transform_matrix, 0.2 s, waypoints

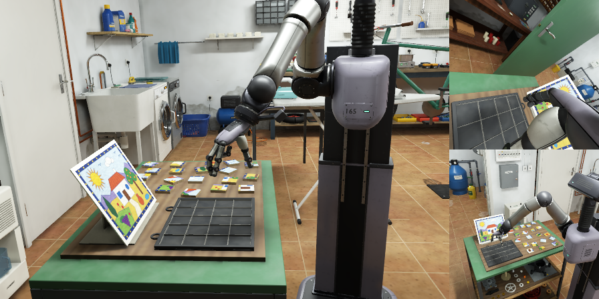R 525 -279 979, 1 3 -100, 71 -71 -1, 81, tips 13 -11 103, 20 89 104, 5 90 105, -9 34 55. Base. Camera 1337 -6 1266, -91 -32 -27, -33 94 -4
matrix: 0.705 0.709 0.012 0.525 0.708 -0.705 0.030 -0.279 0.029 -0.012 -0.999 0.979; gripper: 0.081; thumb: 0.013 -0.011 0.103; index: 0.020 0.089 0.104; middle: 0.005 0.090 0.105; ring: -0.009 0.034 0.055
base: 0.000 0.000 0.000

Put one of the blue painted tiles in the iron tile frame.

matrix: 0.735 0.678 0.000 0.519 0.678 -0.735 0.001 -0.293 0.001 -0.001 -1.000 0.982; thumb: 0.013 -0.010 0.103
base: 0.000 0.000 0.001
